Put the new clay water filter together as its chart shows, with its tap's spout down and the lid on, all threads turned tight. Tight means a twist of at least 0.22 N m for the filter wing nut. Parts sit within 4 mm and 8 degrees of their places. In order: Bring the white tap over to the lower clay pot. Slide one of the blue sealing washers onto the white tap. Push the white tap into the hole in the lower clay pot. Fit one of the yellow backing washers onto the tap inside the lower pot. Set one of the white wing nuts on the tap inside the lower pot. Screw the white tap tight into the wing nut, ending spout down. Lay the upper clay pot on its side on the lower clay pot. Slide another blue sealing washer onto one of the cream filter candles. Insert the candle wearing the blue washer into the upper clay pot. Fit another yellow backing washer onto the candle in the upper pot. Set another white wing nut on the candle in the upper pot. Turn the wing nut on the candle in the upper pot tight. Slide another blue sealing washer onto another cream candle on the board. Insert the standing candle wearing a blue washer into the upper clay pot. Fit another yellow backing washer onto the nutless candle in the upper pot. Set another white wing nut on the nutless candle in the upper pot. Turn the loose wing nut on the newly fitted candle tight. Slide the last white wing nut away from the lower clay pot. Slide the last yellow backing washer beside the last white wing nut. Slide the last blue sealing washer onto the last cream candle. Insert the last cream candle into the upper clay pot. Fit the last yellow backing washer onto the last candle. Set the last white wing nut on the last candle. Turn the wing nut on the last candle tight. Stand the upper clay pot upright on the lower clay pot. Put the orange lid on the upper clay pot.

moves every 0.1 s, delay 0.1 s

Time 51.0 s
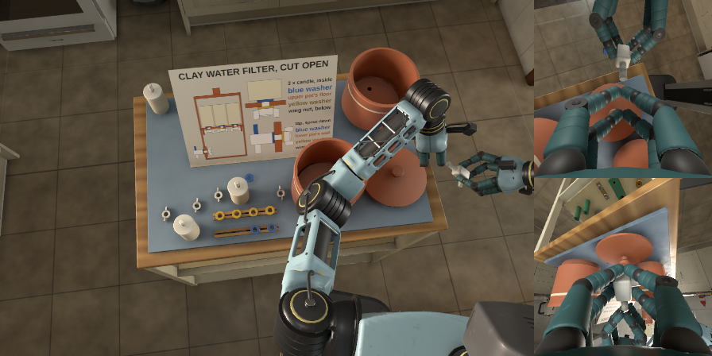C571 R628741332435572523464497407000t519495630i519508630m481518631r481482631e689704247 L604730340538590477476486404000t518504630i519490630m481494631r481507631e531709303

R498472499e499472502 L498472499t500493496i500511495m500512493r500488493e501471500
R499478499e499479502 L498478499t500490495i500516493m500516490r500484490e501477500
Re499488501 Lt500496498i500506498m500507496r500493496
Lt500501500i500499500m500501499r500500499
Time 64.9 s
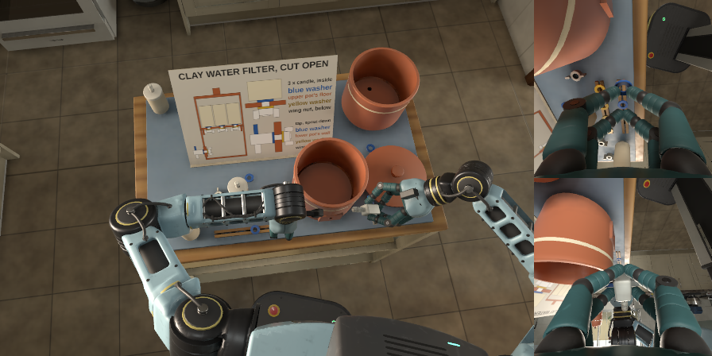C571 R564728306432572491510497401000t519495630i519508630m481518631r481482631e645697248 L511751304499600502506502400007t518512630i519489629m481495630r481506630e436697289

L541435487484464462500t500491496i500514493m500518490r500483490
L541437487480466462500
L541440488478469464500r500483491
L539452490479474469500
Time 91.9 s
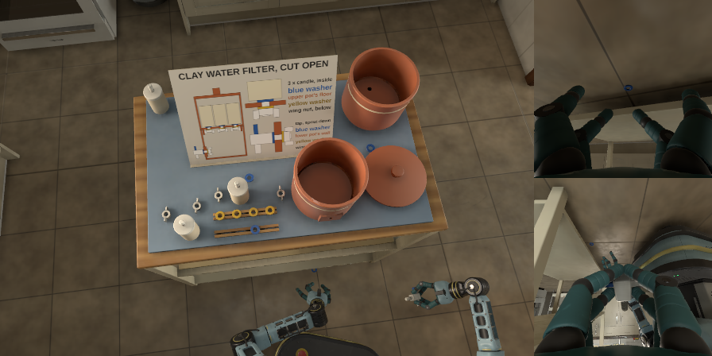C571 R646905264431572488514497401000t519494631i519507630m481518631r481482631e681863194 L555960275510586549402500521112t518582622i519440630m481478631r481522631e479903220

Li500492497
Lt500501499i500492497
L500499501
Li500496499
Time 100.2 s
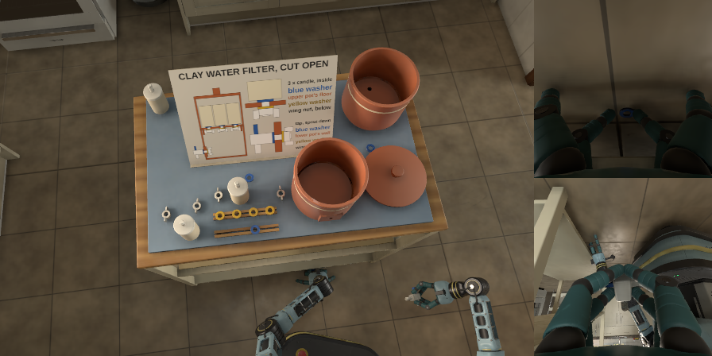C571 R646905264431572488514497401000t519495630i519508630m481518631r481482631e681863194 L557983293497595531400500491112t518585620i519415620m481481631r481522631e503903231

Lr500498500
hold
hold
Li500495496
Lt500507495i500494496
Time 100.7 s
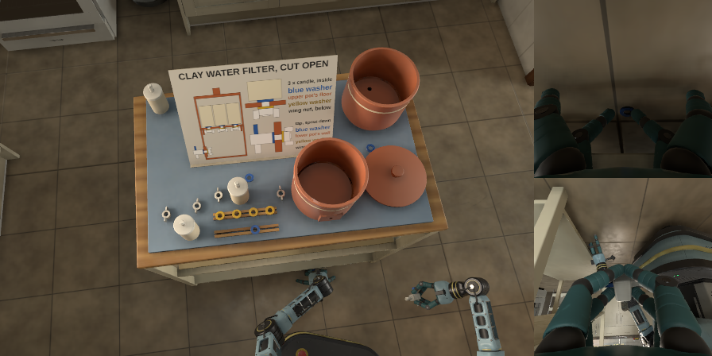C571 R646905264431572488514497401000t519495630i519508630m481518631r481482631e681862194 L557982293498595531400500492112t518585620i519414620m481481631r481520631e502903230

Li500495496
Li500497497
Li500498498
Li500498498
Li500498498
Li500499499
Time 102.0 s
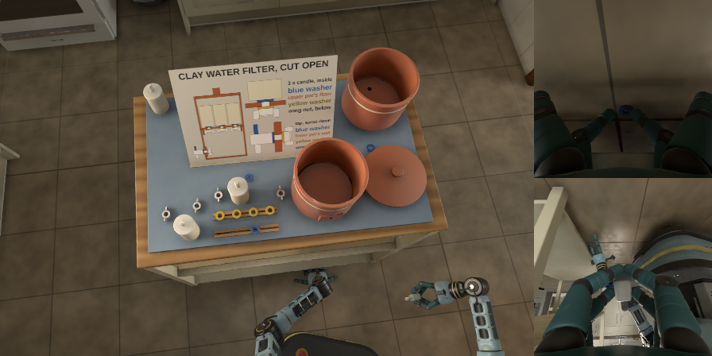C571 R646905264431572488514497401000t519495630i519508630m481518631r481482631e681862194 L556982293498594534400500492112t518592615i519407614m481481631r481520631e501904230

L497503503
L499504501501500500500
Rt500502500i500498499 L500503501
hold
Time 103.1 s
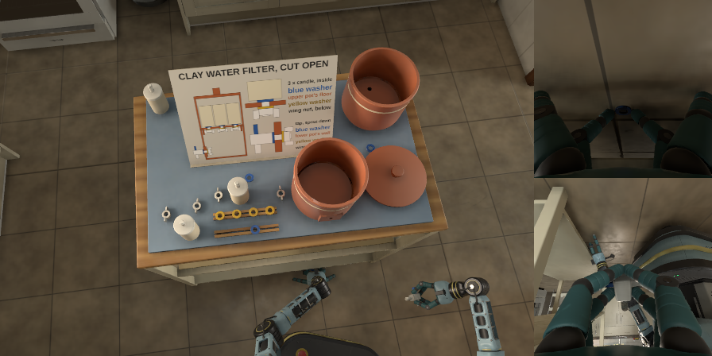C571 R646905264431572488514497401000t519494630i519508630m481518631r481482631e681862194 L555984295498593537400501492112t518592615i519407614m481480631r481519631e501904230

Lm500501500
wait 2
Lm500503501r500497501
Lm500503501
Lm500503501r500496500
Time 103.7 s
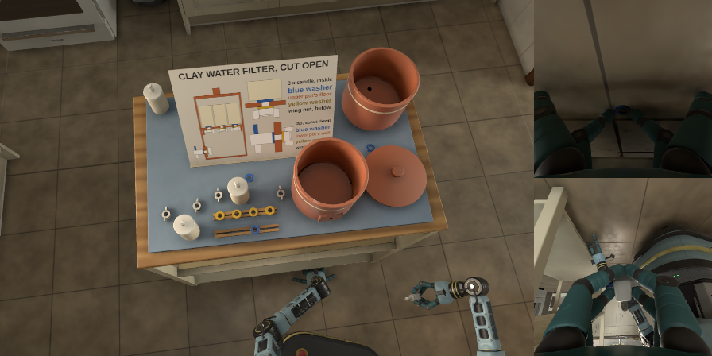C571 R646905264431572488514497401000t519495630i519508630m481518631r481482631e681862194 L555983295498593537400501492112t518592615i519407614m481482631r481518632e501904229

Lm500504500r500496500
Lm500504500r500495500
Lm500505500
Lm500505499r500495499
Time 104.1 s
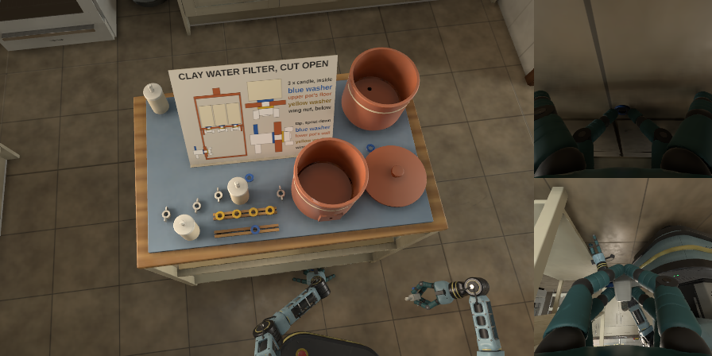C571 R646905264431572488514497401000t519495630i519508630m481518631r481482631e681862194 L555983295498593537400501492112t518592615i519407614m481486631r481515632e501904229

Ri500496498 Lm500505499
Lm500505499
Lm500505499
Ri500496499 Lr500498500
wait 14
Ri500497498
hold
hold
Ri500497499
hold
hold
hold
hold
L500500500
L500498499
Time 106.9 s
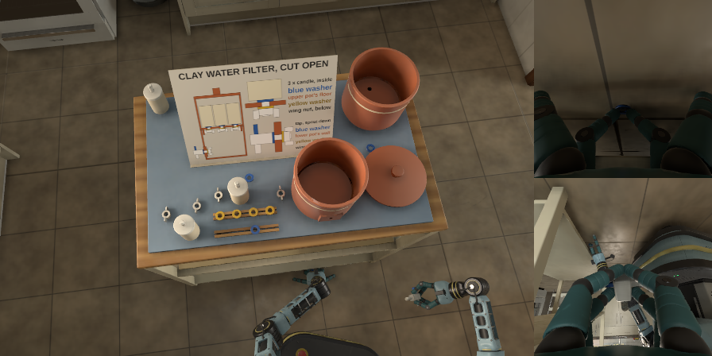C571 R646905264431572488514497401000t519494630i519508630m481518631r481482631e681863194 L555983295498593537400501492112t518592615i519407614m481488632r481512632e501904229

L500495497
L500491496
L500484493
Ri500496499 L501478490
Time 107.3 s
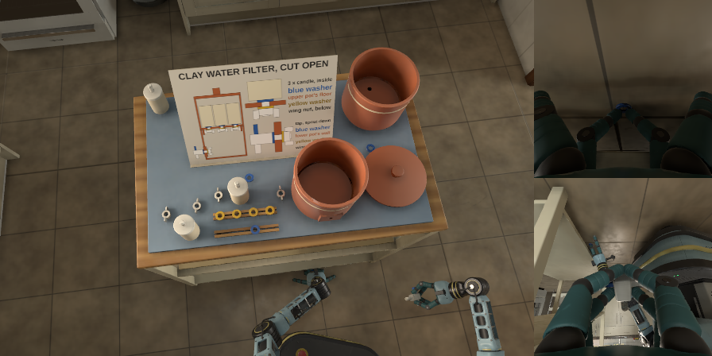C571 R646905264431572488514497401000t519494630i519508630m481518631r481482631e681863194 L555982294498593537400501492112t518592615i519407614m481492631r481511632e500904229

L500474487
L501480489
hold
L500496497
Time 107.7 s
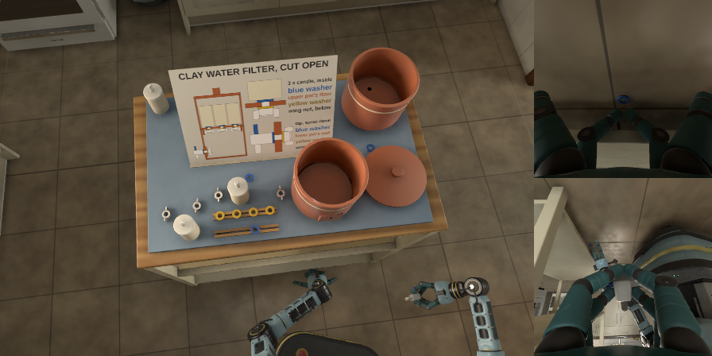C571 R646905264431572488514497401000t519494630i519507631m481518631r481482631e681862194 L555975290498593537400501492112t518592615i519407614m481492630r481511632e496904227

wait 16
Ri500497498
hold
hold
Ri500497499
hold
hold
hold
hold
hold
hold
hold
L500504503502500500500
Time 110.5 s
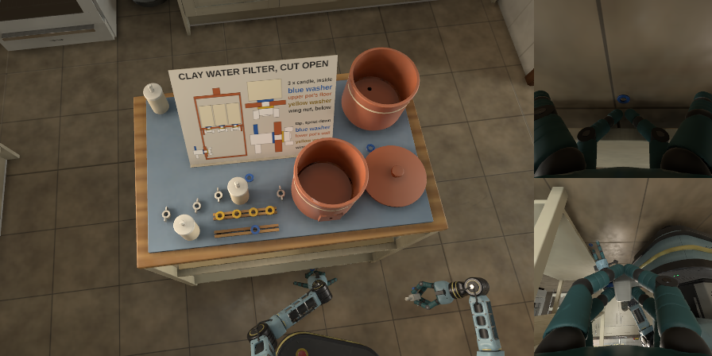C571 R646905264431572488514497401000t519494630i519508630m481518631r481482631e681862194 L555974290498593537400501492112t518592615i519407614m481492630r481511632e495905227

L500510507503500501500
L500517511505500501500
L500521513505499501500
L500520512505499501500
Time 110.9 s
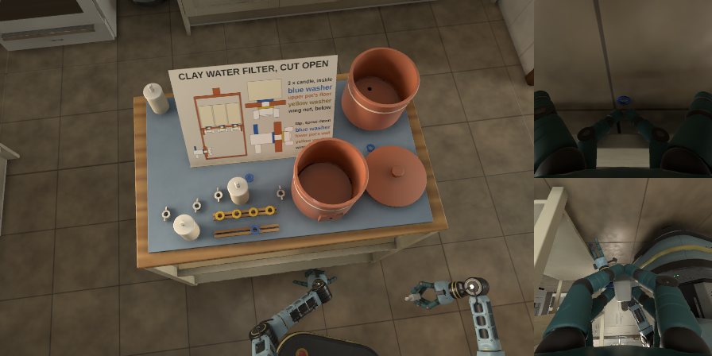C571 R646905264431572488514497401000t519494630i519508630m481518631r481482631e681862194 L555978292497592540400500492112t518592615i519407614m481492630r481511632e497905227

L500516509
L499511505
L500506503
hold
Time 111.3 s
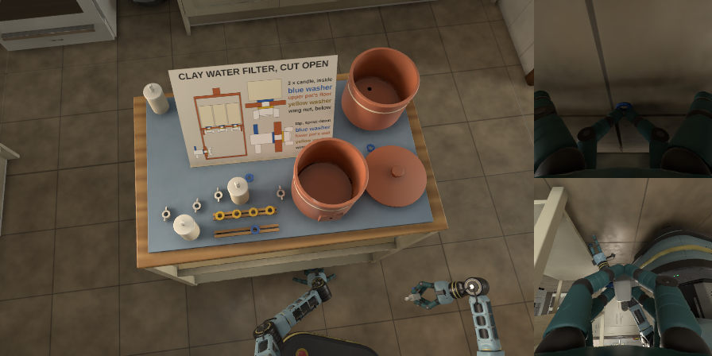C571 R646905264431572488514497401000t519494630i519508630m481518631r481482631e681862194 L555983295496590543400500491112t518592615i519407614m481492630r481510632e501904228

hold
Rt500503499 L500502500
hold
Ri500496498
Lm500501500
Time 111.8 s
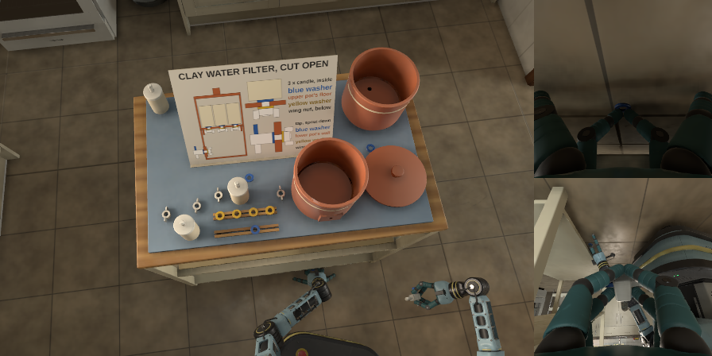C571 R646905264431572488514497401000t519495630i519508630m481518631r481482631e681862194 L555983295496590544400500491112t518592615i519407614m481493630r481509631e501904228

Lm500502500
Ri500496499 Lm500503499e496497507
Rt500502499 Le494494512
L499501499500500500500m500503499
L499501498
L499501497500500501500
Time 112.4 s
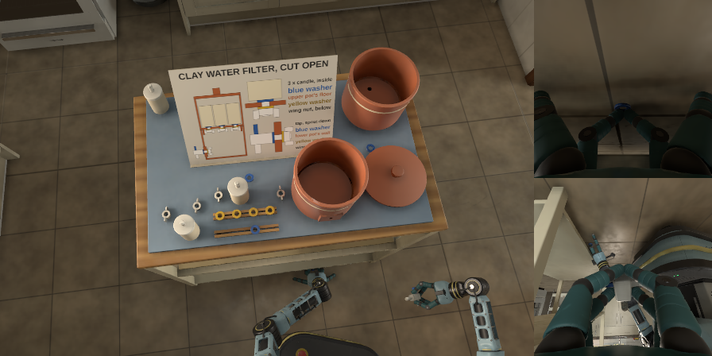C571 R646905264431572488514497401000t519495630i519508631m481518631r481482631e681863194 L555983295496590544400500491112t518592615i519407614m481494630r481509631e500903231

hold
hold
L500501499
hold
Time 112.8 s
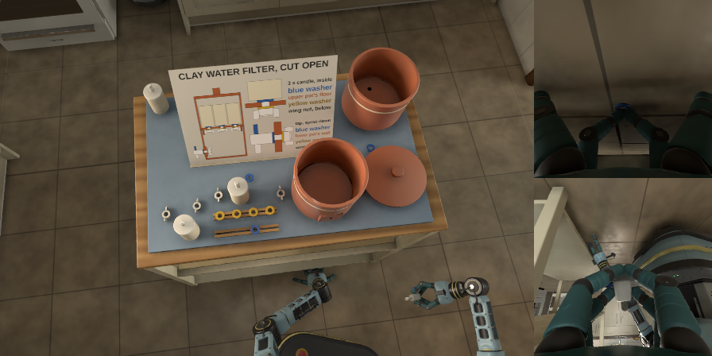C571 R646905264431572488514497401000t519495630i519508631m481518631r481482631e681863194 L555983295495590544400499491112t518592615i519407614m481495630r481509631e500903231

hold
Ri500497498 L500500500500500500500
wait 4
L499501500
L499501499499500499500
L499501495499499500500
L500501491
L501501487
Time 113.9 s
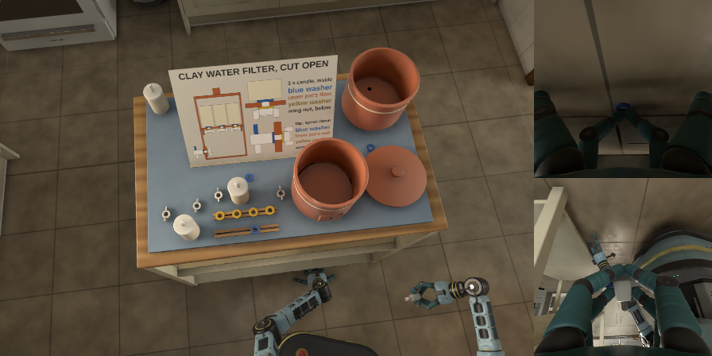C571 R646905264431572488514497401000t519495630i519508630m481518631r481482631e681863194 L555983295495590544400499491112t518592615i519407614m481495630r481509631e500903231

L501501484
L501501483
L502501482
L502501481
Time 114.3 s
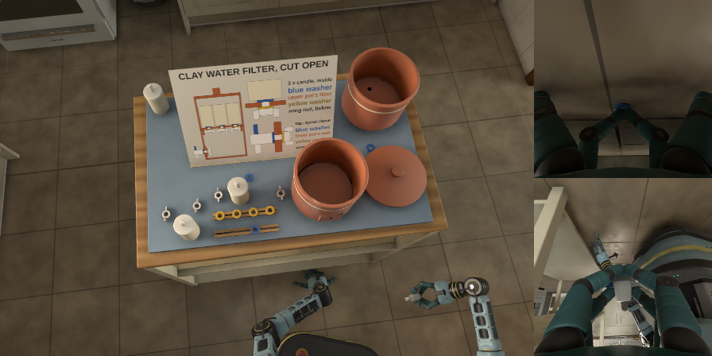C571 R646905264431572488514497401000t519495630i519508630m481518631r481482631e681863194 L555983290494590544400498490112t518592615i519407614m481495630r481510631e498904229

L502501481
L502501482
L502501483
L501501486
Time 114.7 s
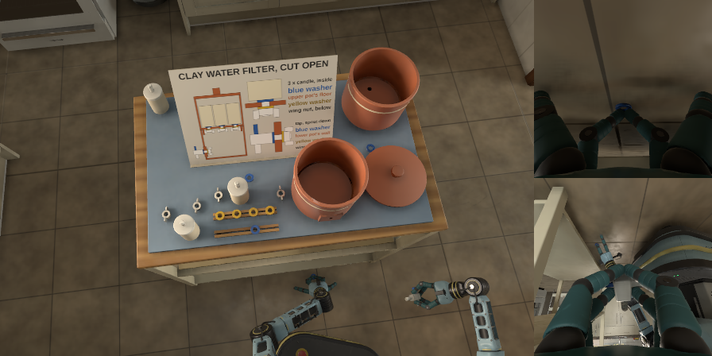C571 R646905264431572488514497401000t519495630i519508630m481518631r481482631e681863194 L556983284494590544400498491112t518592615i519407614m481495630r481510631e497905226

L501501489
hold
L500501496
hold
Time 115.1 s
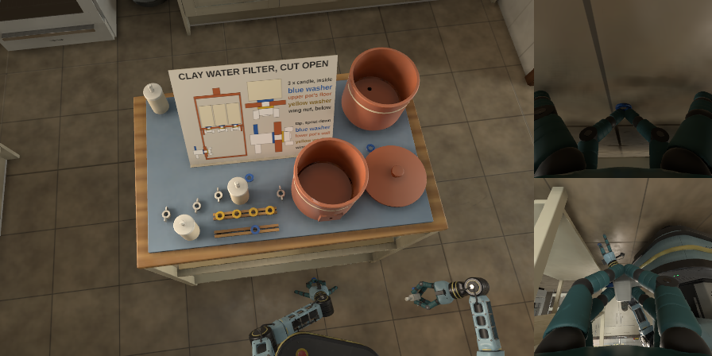C571 R646905264431572488514497401000t519495630i519508630m481518631r481482631e681863194 L556983281494590544400498490112t518592615i519407614m481495630r481510631e496906224

hold
Lr500501501
hold
Rt500501499
hold
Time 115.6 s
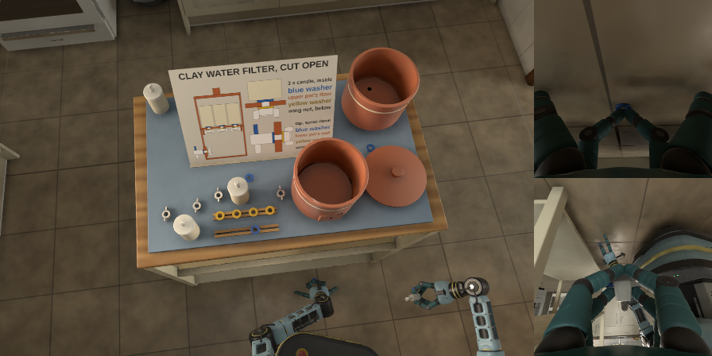C571 R646905264431572488514497401000t519495630i519508630m481518631r481482631e681863194 L556983280494590544400498490112t518592615i519407614m481495630r481510631e496906224

hold
Rt500502500i500497499
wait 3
L500498500
L500494501499500500500
Ri500496499 L499485507495500499500
L498476514492500498500
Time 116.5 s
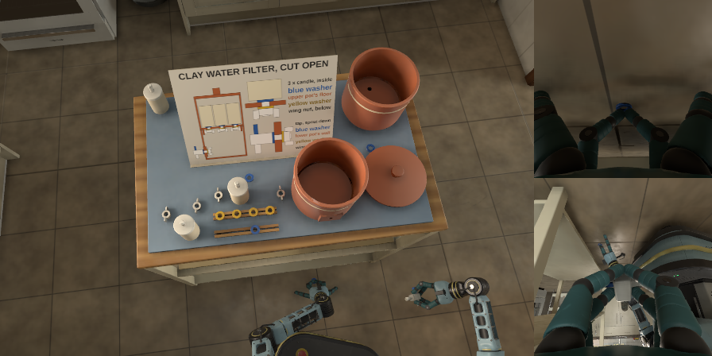C571 R646905264431572488514497401000t519495630i519508630m481518631r481482631e681863194 L556983280494590543400498490112t518592615i519407614m481495630r481510632e496906224

L497473518489501497500
L497475517489501497500
L498483513492501498500
hold
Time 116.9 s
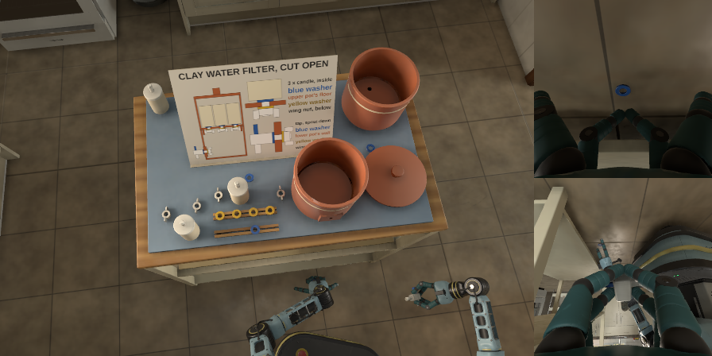C571 R646905264431572488514497401000t519495631i519508631m481518631r481482631e681863194 L555975285497594534400500491112t518592615i519407614m481496630r481511632e494904228

L500496503
hold
hold
hold
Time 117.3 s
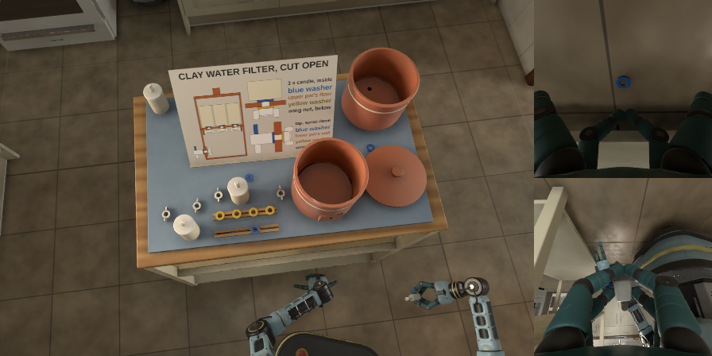C571 R646905264431572488514497401000t519495631i519508631m481518631r481482631e681863194 L555973286498595531400500492112t518592615i519407614m481496630r481511632e494903230

Lt500493506i500506505m500497500r500503500
Lt500488510i500507506
Lt500489509i500507506m500497500r500503500
Lt500489507i500507505m500497499r500503499
Lt500487508i500507505m500496500r500503499
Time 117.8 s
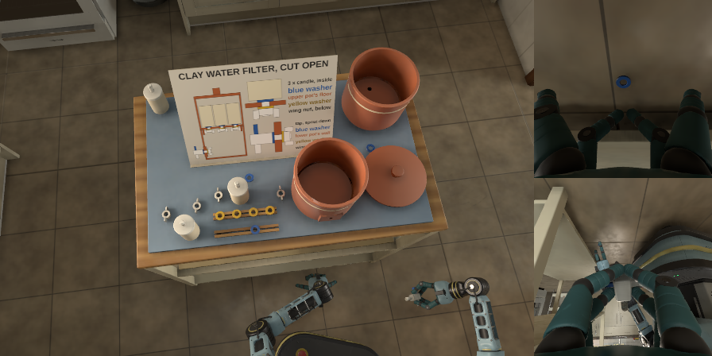C571 R646905264431572488514497401000t519495631i519508631m481518631r481482631e681863194 L555973286498595531400500492112t518582624i519412619m481493630r481513632e494903230

Lt500487507i500507505m500496500r500503499
Lt500486506i500507505m500495501r500503499
Lt500488505i500508505m500495501r500504500
Lt500489504i500508504m500495501r500504500
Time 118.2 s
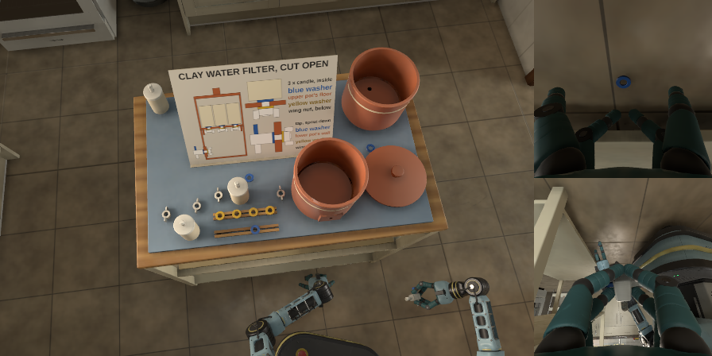C571 R646905264431572488514497401000t519495631i519508631m481518631r481482631e681863194 L555973286498595531400500492112t518566633i519420625m481489630r481517631e494903230

Lt500490503i500508504m500495501r500505500
Lt500495501i500508504m500495501
Rt500502499 Lt500496500i500508503m500495500
Lt500496500i500508503m500495500
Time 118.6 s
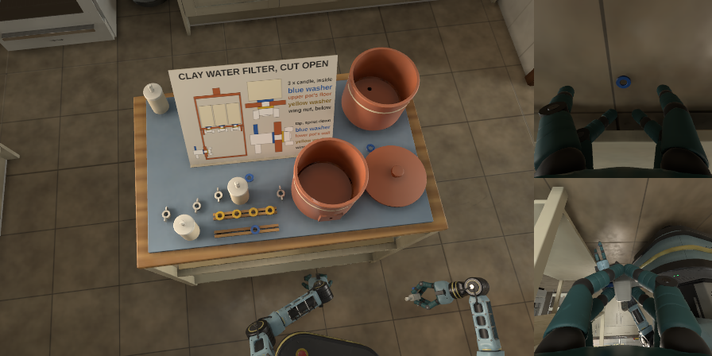C571 R646905264431572488514497401000t519495631i519508631m481518631r481482631e681863194 L555973286498595531400500492108t518554637i519430630m481483631r481522631e494903230

Lt500494500i500508503m500495500
L500500500t500493500i500508503
L500501501t500493500i500508502
L500503501t500493500i500508502
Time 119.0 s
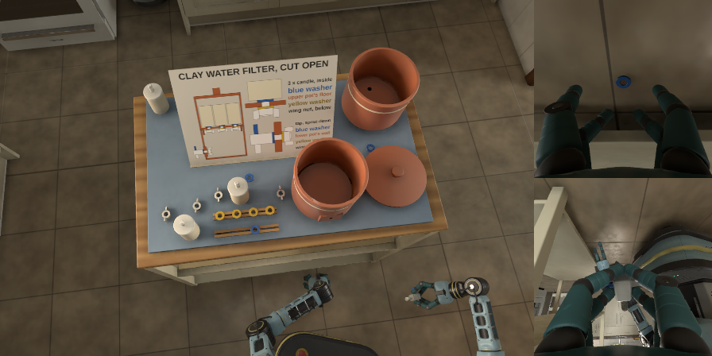C571 R646905264431572488514497401000t519495630i519508631m481518631r481482631e681863194 L555973286498595531400500492092t518547637i519439633m481478631r481523631e494903230

L499504502t500493500i500508502
L499505503t500494499i500508502
L499505504t500494499i500509502
L500505504t500495499i500508501
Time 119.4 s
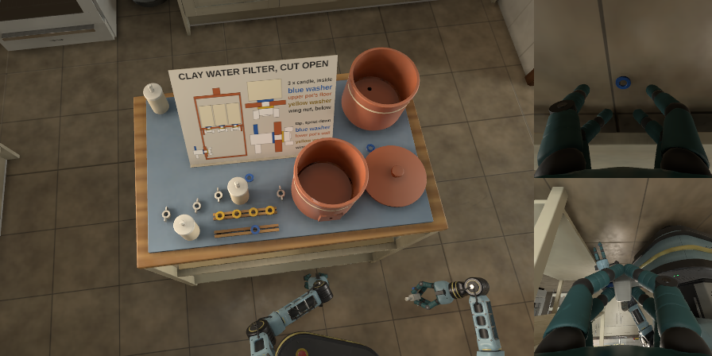C571 R646905264431572488514497401000t519495630i519508631m481518631r481482631e681863194 L555974287498595531400500492074t518538636i519448636m481477631r481523631e494903230

L500505503t500494499
L500505503t500495498i500504500
L499505503t500495498i500504500
L499505503t500495498i500504500
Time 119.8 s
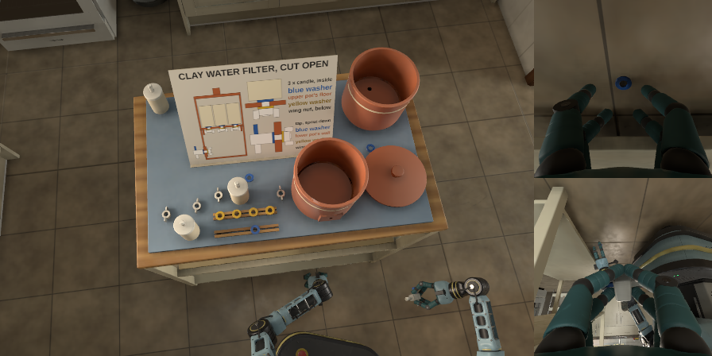C571 R646905264431572488514497401000t519495630i519508631m481518631r481482631e681863194 L555976288498595531400500492060t518531635i519455637m481477631r481523631e495903230

L499504503t500494498i500504500
Lt500495498i500504500
hold
Lt500498499i500503500
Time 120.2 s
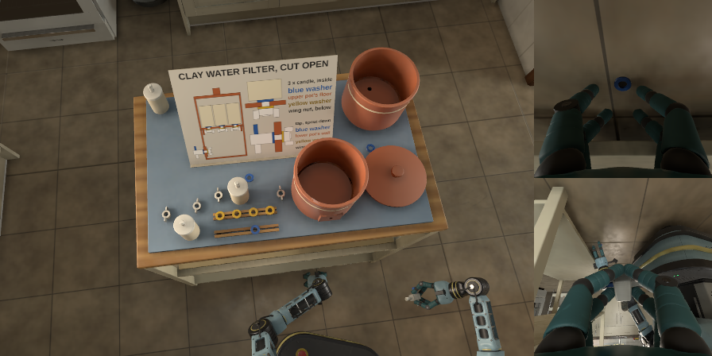C571 R646905264431572488514497401000t519495630i519508631m481518631r481482631e681863194 L555978289497595531400500492049t518524632i519460637m481477631r481523631e496903231

hold
hold
L500500500i500488494m500501500r500499500
L500501500
L500502500i500493495
